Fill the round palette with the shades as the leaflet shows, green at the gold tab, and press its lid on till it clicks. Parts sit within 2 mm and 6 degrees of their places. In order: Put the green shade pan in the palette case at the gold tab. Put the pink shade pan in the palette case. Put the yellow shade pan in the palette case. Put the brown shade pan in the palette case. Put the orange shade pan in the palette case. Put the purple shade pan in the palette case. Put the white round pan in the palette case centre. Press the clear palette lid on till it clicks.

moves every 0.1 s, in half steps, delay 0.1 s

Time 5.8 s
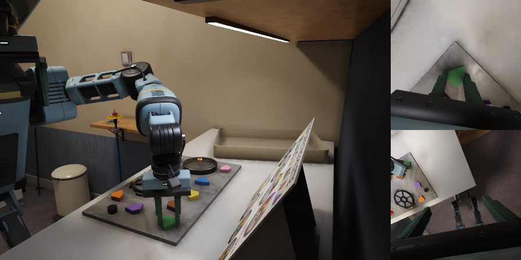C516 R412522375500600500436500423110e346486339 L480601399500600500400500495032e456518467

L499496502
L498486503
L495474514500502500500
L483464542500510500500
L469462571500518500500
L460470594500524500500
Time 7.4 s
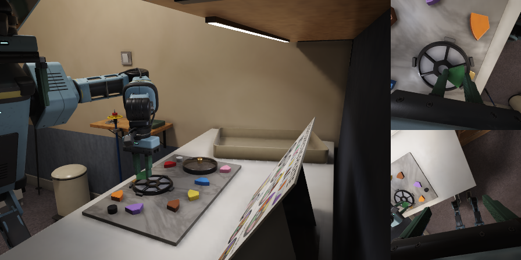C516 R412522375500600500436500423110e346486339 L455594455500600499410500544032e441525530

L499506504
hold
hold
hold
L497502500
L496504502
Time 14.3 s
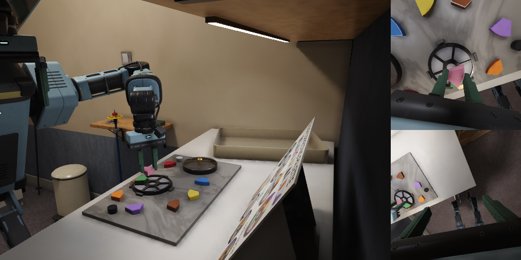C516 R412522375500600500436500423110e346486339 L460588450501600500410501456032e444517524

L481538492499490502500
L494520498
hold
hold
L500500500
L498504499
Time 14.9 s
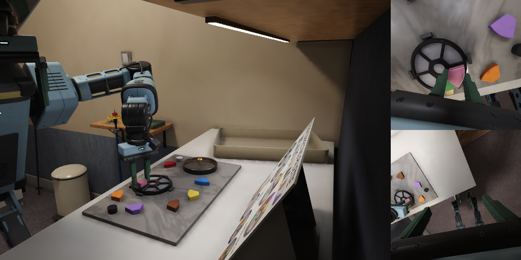C516 R412522375500600500436500423110e346486339 L454597448500600500416500446032e446517521

L496506499
L494508501
L497510500
L500512500
L500512500
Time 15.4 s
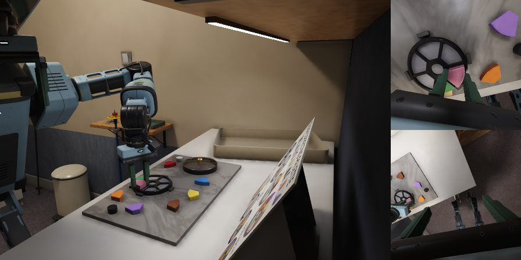C516 R412522375500600500436500423110e346486339 L454599448500600500416500446032e446518520

L500510500
hold
L500500500
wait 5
L500500500500500500512
hold
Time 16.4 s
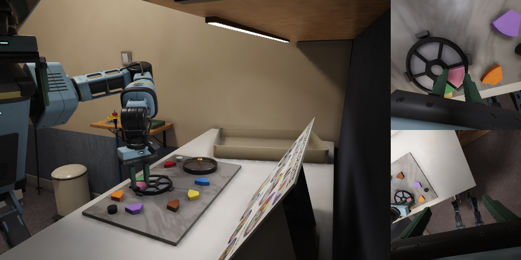C516 R412522375500600500436500423110e346486339 L454600448500600500416500446032e447518520

hold
hold
L500496500
L500486500
L510478497500504500500
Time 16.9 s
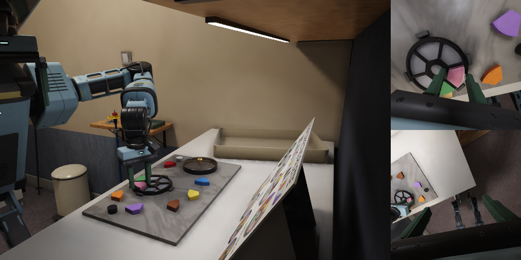C516 R412522375500600500436500423110e346486339 L454599448500600500416500446044e447518520

L532476489500514500500
L559478478500524500500
L586486468502534501500
L603492462502540501500
L609496460500544500500
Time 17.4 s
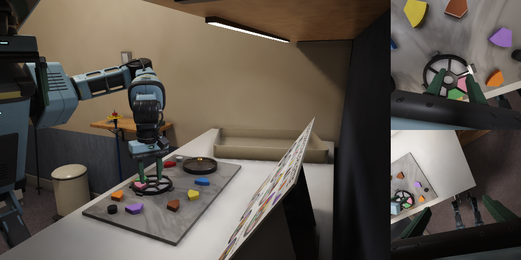C516 R412522375500600500436500423110e346486339 L466594444500600500408500461044e449514515

L608500461498544499500
L597504466498540499500e521512436
L578508472500532497500
L550510481501520498500
L527508490501510498500
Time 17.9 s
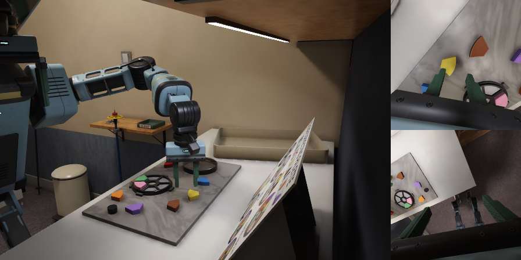C516 R412523375500600500436500423110e346486339 L492595434499600500400499497044e454514497

hold
hold
hold
hold
L502514501
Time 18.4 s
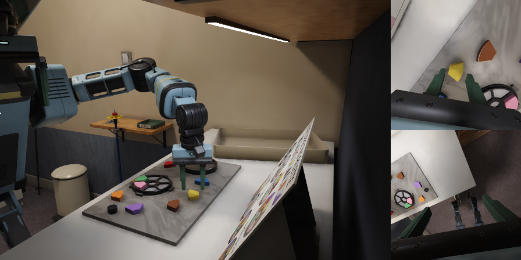C516 R412522375500600500436500423110e346486339 L496596433500600500400500501044e455515494

L502528501
L500528500
L501518498
L500510500
hold
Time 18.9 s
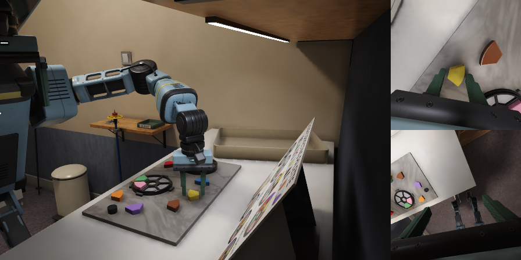C516 R412522375500600500436500423110e346486339 L496601433500600500400500501044e456517493

hold
L500500500500500500485
hold
hold
hold
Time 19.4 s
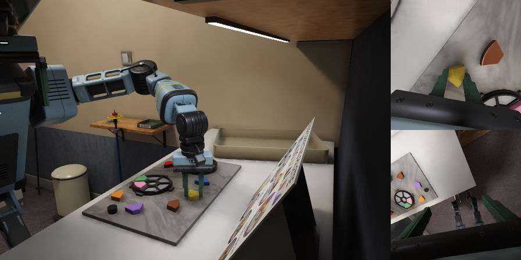C516 R412522375500600500436500423110e346486339 L496601433500600500400500501032e456517493

L500498500
L497488500500496500500
L496478502499486502500
L490474508499464502500
L481474513500440500500
L474478516500424500500
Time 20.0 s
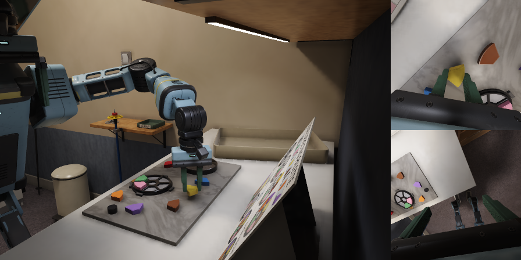C516 R412522375500600500436500423110e346486339 L494597434500600500402500482032e455515494

L473484518500414500500
L473488518500410500500
L473490518499410502500e491494530
L472494519499408502500
L472496519499408502500
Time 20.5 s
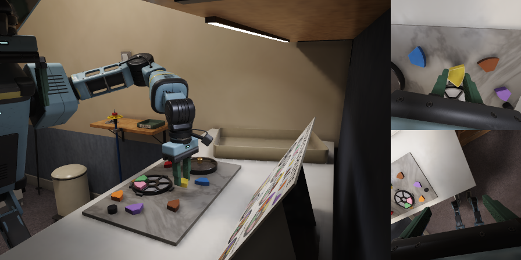C516 R412522375500600500436500423110e346486339 L487593438500600500438500422032e452511502

L473496518500410500500
L473498518500410500500
L472500519499408502500
L472502519499408502500
L473504518500410500500e492502521
